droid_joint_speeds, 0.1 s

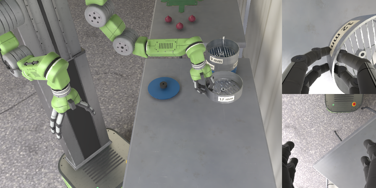R joints -3 -61 94 85 106 164 19, 342 -183 319, 0 0 -100, 0 100 0, 126, tips 18 -74 147, 18 74 147, -18 74 147, -18 -74 147. L joints 28 -7 31 75 142 105 -11, 463 423 125, 14 17 -97, 62 75 23, 0, tips 18 9 145, 18 -3 145, -18 -4 145, -18 8 146. Torso joints 816. Base. Camera 1097 -440 1132, -57 44 -69, 68 73 -10

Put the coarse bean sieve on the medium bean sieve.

[0.00, -0.01, 0.00, 0.01, 0.00, 0.00, 0.00, 0.00, 0.000, 0.000, 0.000, 0.000, 0.000, 0.000, 0.000, 0.000, 0.000, 0.000, 0.000, 0.000, 0.16, -0.15, 0.46, 0.20, -0.38, 0.78, -0.47, 1.00, 0.000, 0.000, 0.000, 0.000, 0.000, 0.000, 0.000, 0.000, 0.000, 0.000, 0.000, 0.000, 0.000, 0.000, 0.000, 0.00]
